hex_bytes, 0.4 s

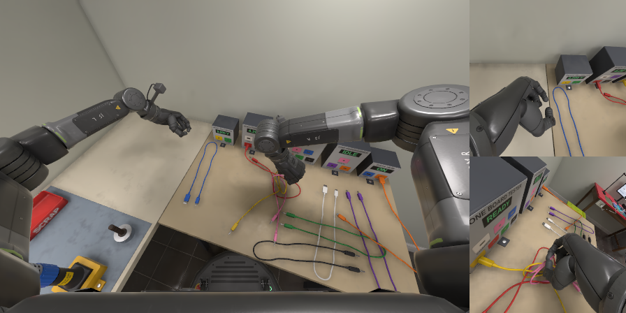R 188 523 319, -2 99 11, 93 6 -36, 0, tips 16 43 105, 20 55 108, 6 45 62, -11 43 56, -22 42 51. L -185 473 479, 57 74 -36, -13 -35 -93, 5, tips 17 -33 106, 18 -61 107, 6 -43 74, -10 -40 66, -22 -39 59. Base. Head 0 50. Camera 1384, 0 79 61, 100 0 0

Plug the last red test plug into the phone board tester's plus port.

800800800800800800FFF800800800800800800800800800800800800800800800800800800800800800F32800800800800800800800800800800800800800800800800800800800800
